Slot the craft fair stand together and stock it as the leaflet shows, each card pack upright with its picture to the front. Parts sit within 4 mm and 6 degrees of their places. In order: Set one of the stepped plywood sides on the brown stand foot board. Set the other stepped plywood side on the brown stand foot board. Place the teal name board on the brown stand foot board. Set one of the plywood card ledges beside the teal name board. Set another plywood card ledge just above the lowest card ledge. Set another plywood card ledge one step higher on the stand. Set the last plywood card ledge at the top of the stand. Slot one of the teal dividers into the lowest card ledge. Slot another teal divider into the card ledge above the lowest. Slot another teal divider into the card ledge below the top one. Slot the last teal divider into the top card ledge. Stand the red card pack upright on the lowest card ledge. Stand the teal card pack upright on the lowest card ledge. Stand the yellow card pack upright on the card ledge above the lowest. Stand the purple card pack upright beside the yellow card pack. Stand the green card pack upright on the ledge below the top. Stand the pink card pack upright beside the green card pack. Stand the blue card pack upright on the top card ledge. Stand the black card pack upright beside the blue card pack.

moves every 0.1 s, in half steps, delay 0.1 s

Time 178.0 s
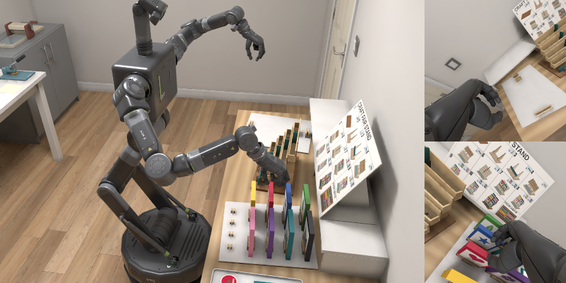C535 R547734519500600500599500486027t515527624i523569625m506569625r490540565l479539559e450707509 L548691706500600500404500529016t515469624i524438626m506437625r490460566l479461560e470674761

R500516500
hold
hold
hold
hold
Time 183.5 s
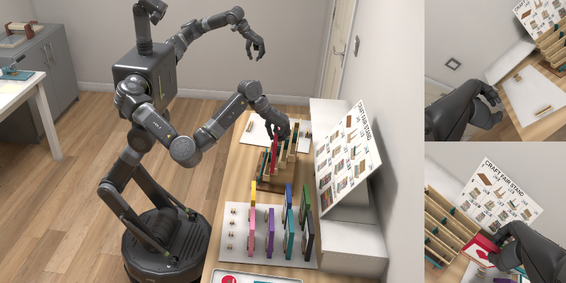C535 R553703552501600500598499481011t515532624i523558625m506558625r490542556l478542551e471696518 L549691707500600500404500529016t515469624i524438626m506437625r490460566l479461560e471674761

R522486631498506499500
R522484628500506497500
R520486624501506498500e558472580
R519486622501506498500e550448567
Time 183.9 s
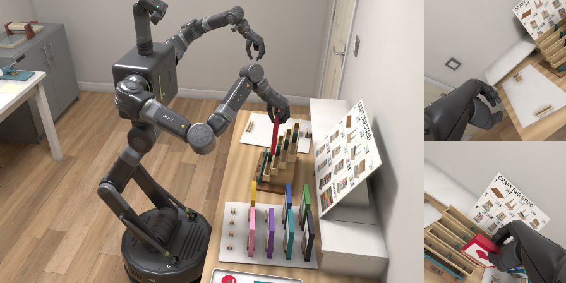C535 R558701579502600499597498477011t515532624i523558625m506558625r490542556l478542551e484693533 L549691707500600500404500529016t515469624i524438626m506437625r490460566l479461560e471673761

R520490614500506500500e545428561
R519498609500506500500e538438566
R513520590501504498500e528476563
R510552564501504498500e514516548
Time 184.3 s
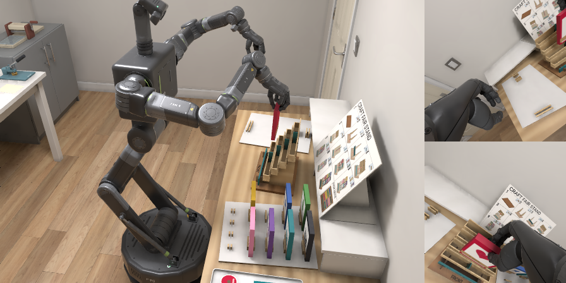C535 R562700601501600499596499473011t515532624i523558625m506558625r490542556l478542551e493682547 L549691707500600500404500529016t515469624i524438626m506437625r490460566l479461560e471673761

R504572535e504536528
R500568513
R499548502
hold
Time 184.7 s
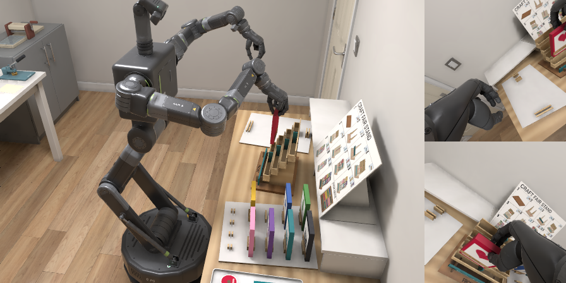C535 R563713608502600499596498472011t515532624i523558625m506558625r490542556l478542551e494686553 L549691707500600500404500529016t515469624i524438626m506437625r490460566l479461560e471673761

Rt500516494r500501499
R496498499
hold
R497500498
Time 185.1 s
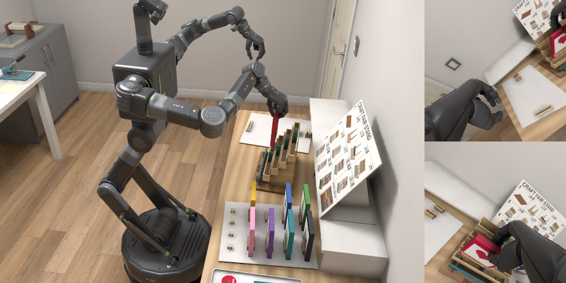C535 R563715609502600499596498472011t515532624i523558625m506558625r490543556l478542551e494688553 L549691707500600500404500529016t515469624i524438626m506437625r490460566l479461560e471673761

R494512495501498498500
R492528494503494500500
R492540494
R498540496
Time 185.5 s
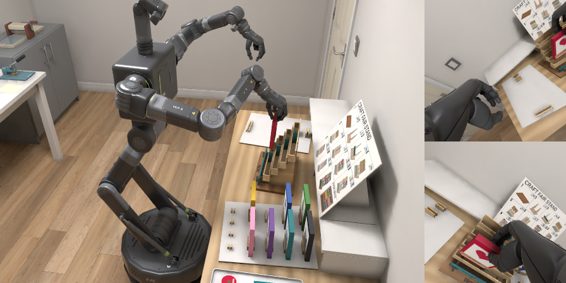C535 R563719608502600500597498474011t514532623i523558625m506558625r490543556l478542551e493690552 L549691707500600499404500529016t515469624i524438626m506437625r490460566l479461560e471673761

R502538497
R504536498
R501532498
R497528498
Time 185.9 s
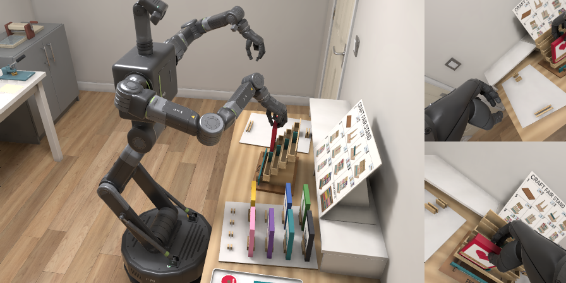C535 R563727608502600500597498474011t514532623i523558625m506558625r490543556l478542551e491695551 L549691707500600500404500529016t515469624i524438626m506437625r490460566l479461560e471673761

R497516498
R497504498
hold
hold
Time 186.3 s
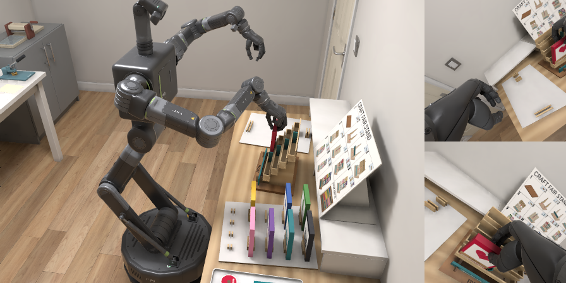C535 R563730608502600500597498474011t514532623i523558625m506558625r490543556l478542551e491697551 L549691707500600500404500529016t515469624i524438626m506437625r490460566l479461560e471673761

hold
R496504499
R496512499503502500500
R496518499
R497518498t500512496i499494498m500494497e499504502
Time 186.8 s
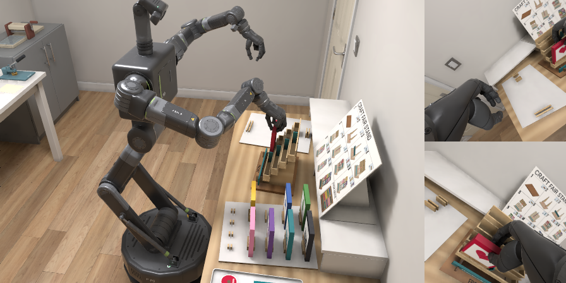C535 R563732608502600501596498474011t514532623i523558625m506558625r490543556l478542551e490698551 L549691707500600500404500529016t515469624i524438626m506437625r490460566l479461560e471673761

R497512498t500504499i500498499m500498499
Rt500499500i500501500m500501500
Rt500499500i500502500
Rt500499500i500502500m500502500
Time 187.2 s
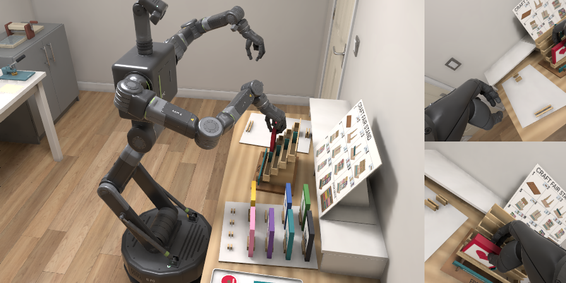C535 R563734608502600502596498473013t515530624i523559625m506559625r490543556l478542551e490699551 L548691707500600500404500529016t515469624i524438626m506437625r490460566l479461560e471673761

R498500499t500498500i500503500m500503500
Rt500494500i500507500m500508500r500499501l500499501
Ri500507500m500508500r500499502l501497503
Rt500497500r500499505l500499504
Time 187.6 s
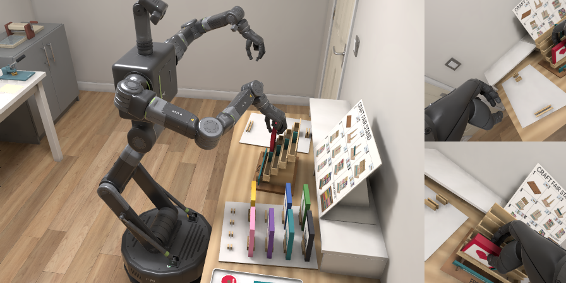C535 R563734608502600501596499473022t514526624i523564625m506564625r490542556l478541551e490699551 L549691707500600500404500529016t515469624i524438626m506437625r490460566l479461560e471673761

Rr500499504l500499503
Rt501501501i500501501r500499507l500499506
hold
Rr500499505l501500504
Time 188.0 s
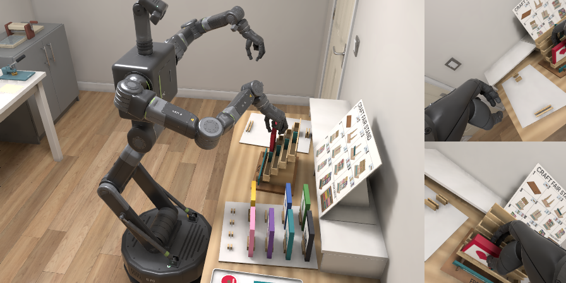C535 R563734608502600501596499473028t515525624i523568625m506568625r490541563l478539557e490699551 L549691707500600500404500529016t515469624i524438626m506437625r490460566l479461560e471673761

hold
hold
R498476499
R496452495
R497428478
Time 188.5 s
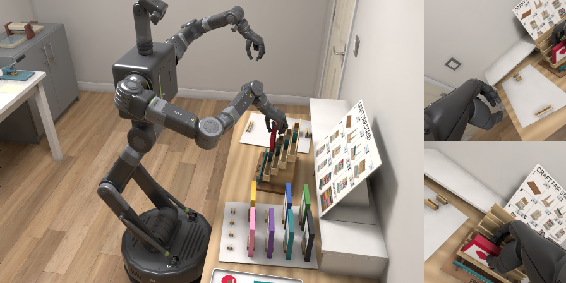C535 R563733608502600502596499473027t515525625i523568626m506568625r490540566l479539559e490698551 L549691707500600500404500529016t515469624i524438626m506437625r490460566l479461560e471673761

R496426452
R494440424500498500500
R493466402499496502500e476482432
R493488385499496502500e463492423
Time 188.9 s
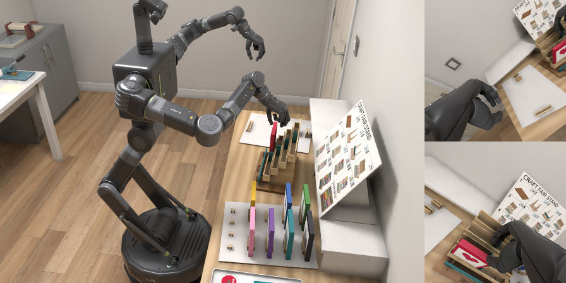C535 R563720600502600502597498474027t515526625i523568626m506568625r490540566l479539559e490693545 L549691707500600499404500529016t515469624i524438626m506437625r490460566l479461560e471673761

R493498378500496500500e456498422
R493506375500496500500e449504425
R492508370500496500500e445502427
R492506370499496502500
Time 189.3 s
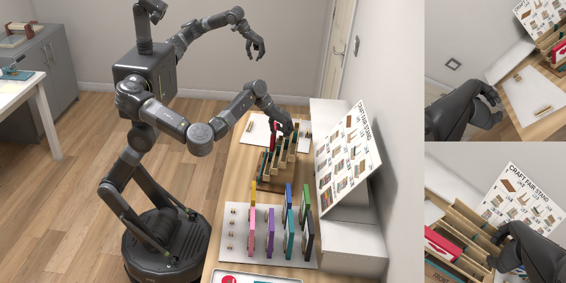C535 R562719577502600501597499477027t515526625i523568626m506568625r490540566l479539559e481692529 L549691706500600500404500529016t515469624i524438626m506437625r490460566l479461560e471673761

R492506367499496502500
R492506367500496500500
R490508366500496500500
R492506367500494500500
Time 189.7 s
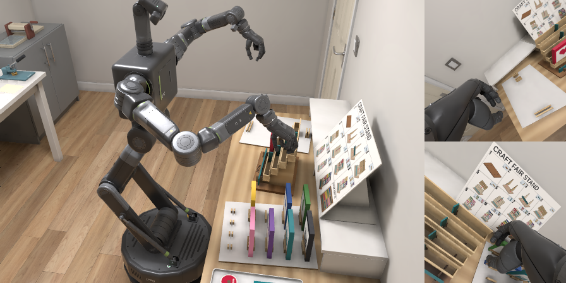C535 R561721551501600501598500480027t515526625i523568626m506568625r490540566l479539559e470692516 L549691707500600499404500529016t515469624i524438626m506437625r490460566l479461560e470673761

R493506368e455490464
R492506367498496499500e463488470
R492506367498496499500e471488476
R491508368500496500500e476490482
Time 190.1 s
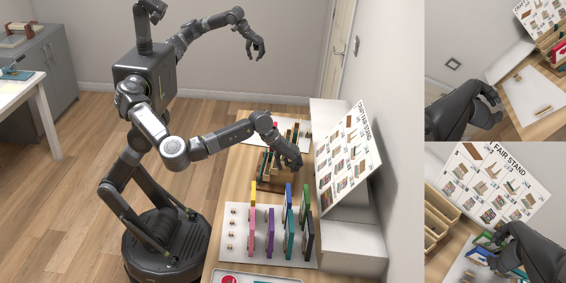C535 R560722525500600500599500483027t515526625i523568626m506568625r490540566l479539559e461691509 L549691707500600499404500529016t515469624i524438626m506437625r490460566l479461560e470674761

R493508372500496500500
R494508381
R493512388498496499500
R494528404
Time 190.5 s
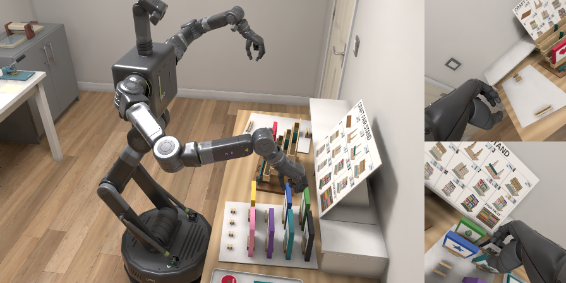C535 R559725499500600501599500486027t515526625i523568626m506568625r490540566l479539559e458689507 L548691706500600500404500529016t515469624i524438626m506437625r490460566l479461560e470674761

R495546419497498500500
R497558453
R497556480
R498538499
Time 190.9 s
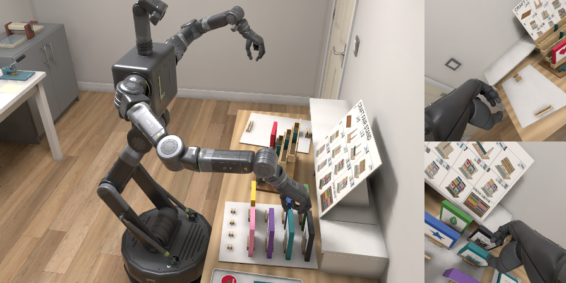C535 R559733483500600500599500487027t515526625i523568626m506568625r490540566l479539559e461690509 L549691706500600500404500529016t515469624i524438626m506437625r490460566l479461560e470674761

R497514500500500500500
hold
R497496500
hold
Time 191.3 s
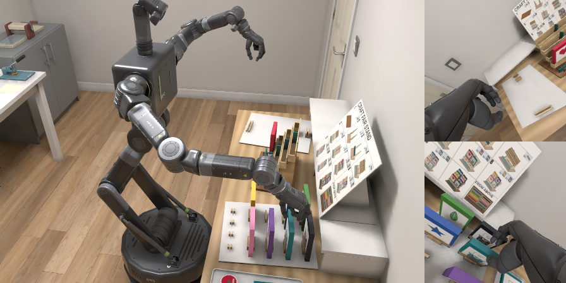C535 R559738483500600500599500487027t515526625i523568626m506568625r490540566l479539559e462692510 L549691706500600500404500529016t515469624i524438626m506437625r490460566l479461560e470674761

R498504499
R498516499
R499526502
R499530502
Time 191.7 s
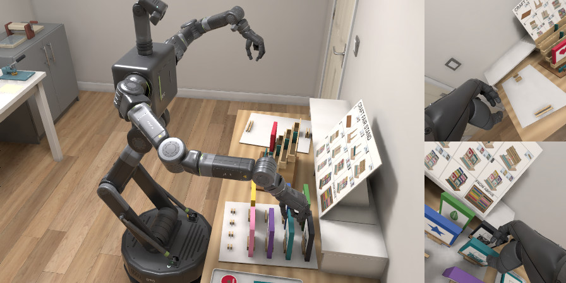C535 R559740483500600500599500487027t515526625i523568626m506568625r490540566l479539559e462692510 L549691706500600500404500529016t515469624i524438626m506437625r490460566l479461560e471674761

R499530502
R498528499
R498520499
hold
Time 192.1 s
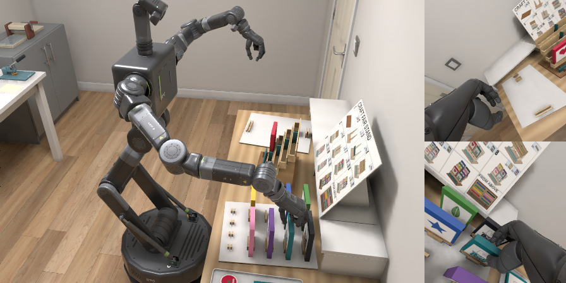C535 R559746483500600500599500487027t515526625i523568626m506568625r490540566l479539559e462695511 L549691706500600500404500529016t515469624i524438626m506437625r490460566l479461560e470674761

hold
hold
R497498500t500506500i500494500m501496501
hold
Rt500506499i500493499m500495500
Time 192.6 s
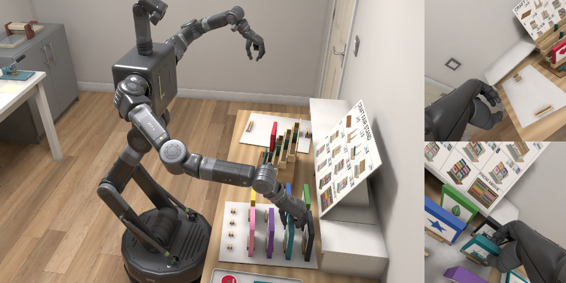C535 R559746483500600500599500487023t515528625i523565626m506567626r490540566l479539559e462696511 L549691706500600500404500529016t515469624i524438626m506437625r490460566l479461560e470674761

Rt500505500i500493500m500494500
Rt500505500i500494500m500494500
Rt500499500i501500500m500495500
Ri500501499m500494499
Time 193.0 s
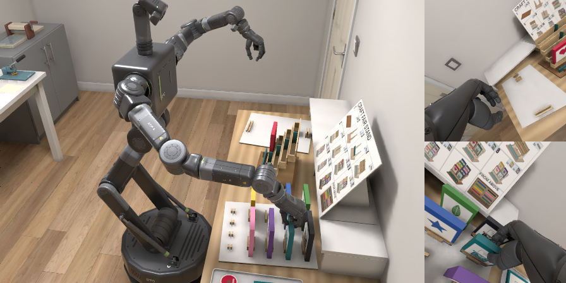C535 R559746483500600500599500487013t515532625i524559626m507560626r490540566l479539559e462696511 L549691706500600500404500529016t515469624i524438626m506437625r490460566l479461560e470674761

Rt500509497i499494498m500497498r500500499
Rt501518495i498490497m500495497r500500497l500500498
Rt502524493i498488497m499493496
Rt502521493m499492496r500500497l501500497
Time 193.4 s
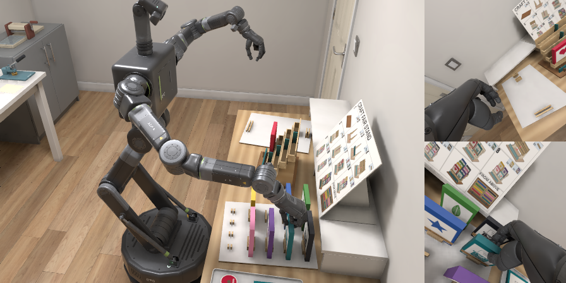C535 R559747483500600500599500487011t515532624i524558626m507559625r490540564l479539558e462696511 L549691706500600500404500529016t515469624i524438626m506437625r490460566l479461560e470674761

Ri498488496r500500497
Rl501501498
Rr500500497l500500498
hold
R498494499r500500497l500500498
R498480499
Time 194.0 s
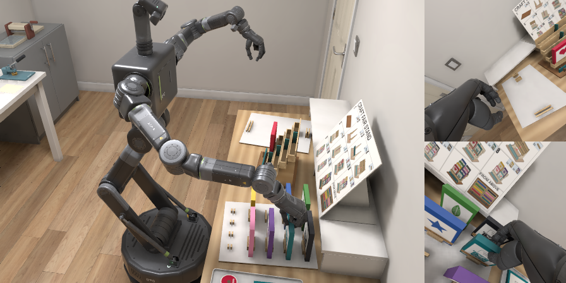C535 R559746483500600500599500487010t515533625i524558626m506559625r491540560l479540555e462696511 L549691706500600500404500529016t515469624i524438626m506437625r490460566l479461560e470674761

R498460499r499501498l500501498
R497436500
R497416500
R497390500r500501499l500501499e498450486
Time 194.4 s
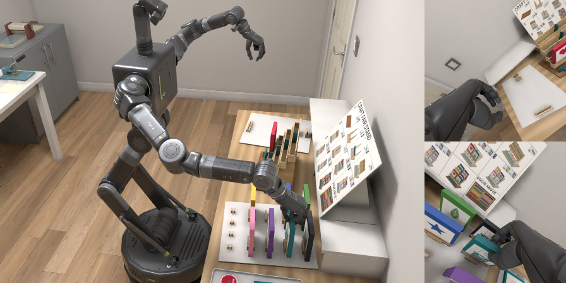C535 R559740483500600500599500487010t515533625i524558626m506559625r490540558l479541552e462693510 L549691706500600500404500529016t515469624i524438626m506437625r490460566l479461560e471674761

R496374502e502440487
R496374512500502500500
R497390528r500501499l500501499
R497416555501502498500
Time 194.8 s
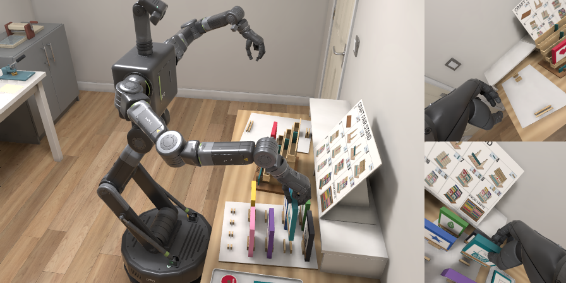C535 R559718484500600500599500487010t515533625i524558626m506559625r490541557l478541552e462683508 L549691706500600500404500529016t515469624i524438626m506437625r490460566l479461560e470674761

R495438581501504498500
R494464602500504500500i498488495r499502499
R494480612500506500500
R494490622500506500500e502504501
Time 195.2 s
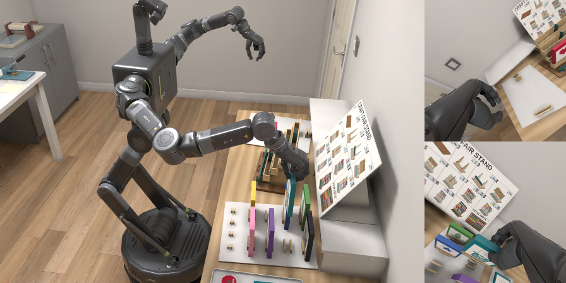C535 R558705498501600500599499484010t515533625i524558626m506559625r490542556l478542551e460681506 L549691706500600500404500529016t515469624i524438626m506437625r490460566l479461560e470674761

R493490630500506500500
R493490634500506500500
R494492635503506500500
R495492634503506500500
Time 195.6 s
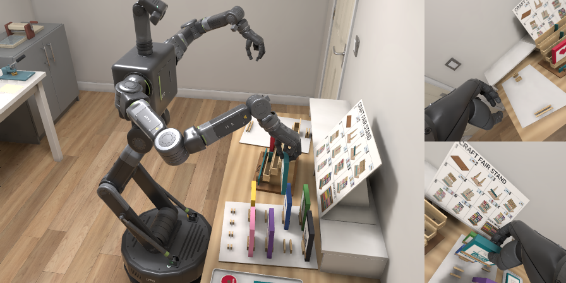C535 R557703523501600499598499480010t515533625i524558626m506559625r489543555l478542551e461682507 L549691706500600500404500529016t515469624i524438626m506437625r490460566l479461560e470674761

R494492632502506501500
R492490631500506500500e550494540
R494492625500506500500e552488544
R495494618
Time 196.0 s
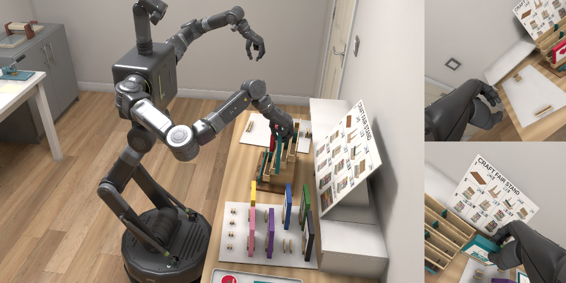C535 R556702550501600499597499476010t515533625i524558626m506559625r489543555l478542551e470683514 L549691707500600500404500529016t515469624i524438626m506437625r490460566l479461560e470673761

R495504608500504500500
R493526590500504500500
R495550571
R496562539502502501500t504520494i497488496m500492497
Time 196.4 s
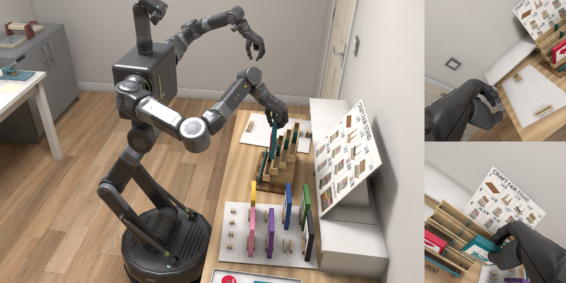C535 R555703572502600499596498473010t515533625i524558626m506559625r489543555l478542551e479682524 L549691707500600499404500529016t515469624i524438626m506437625r490460566l479461560e471674761

R496554515
R497532498501500498500
R497514498
hold
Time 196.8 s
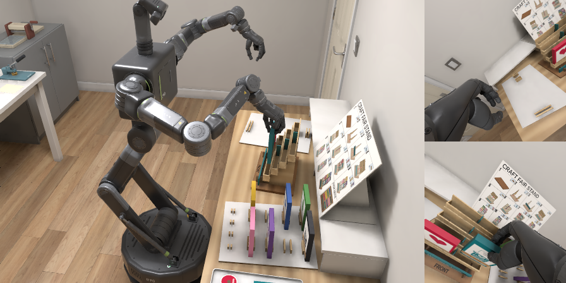C535 R554714577501600499596499472010t515533625i523558626m507559626r489543555l478542551e480688526 L549691707500600500404500529016t515469624i524438626m506437625r490460566l479461560e471674761

hold
hold
R493508500500502500500
R487518500503504500500
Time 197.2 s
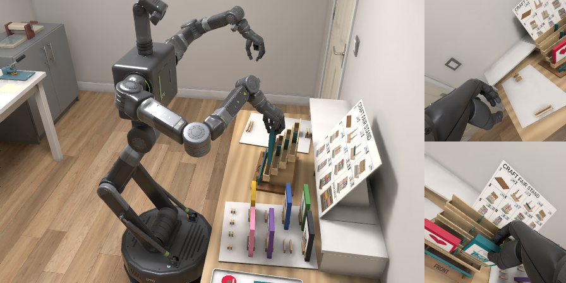C535 R555715577502600500596498472010t515533625i523558626m507559626r489543555l478542551e480689526 L549691707500600499404500529016t515469624i524438626m506437625r490460566l479461560e471674761

R487530500
R494532498
R500534497i498486495
R504534495
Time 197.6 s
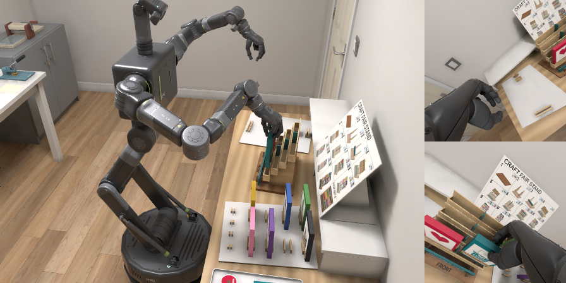C535 R553720578502600501595498470010t515533625i523558626m507559626r489543555l478542551e479692525 L549691707500600500404500529016t515469624i524438626m506437625r490460566l479461560e471674761

R504530498
R502528497e497506500
R500524497
R497520498
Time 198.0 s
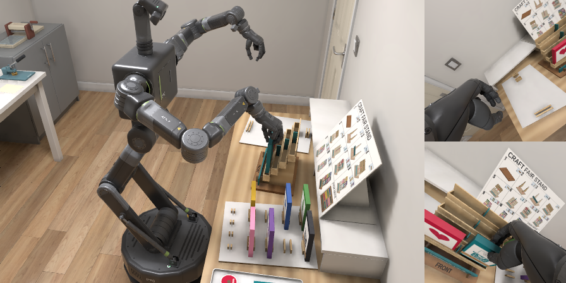C535 R554727577502600501596499470010t515533625i524558626m507559626r489543555l478542551e478695526 L549691707500600500404500529016t515469624i524438626m506437625r490460566l479461560e471674761

R496512499
hold
hold
R497506498
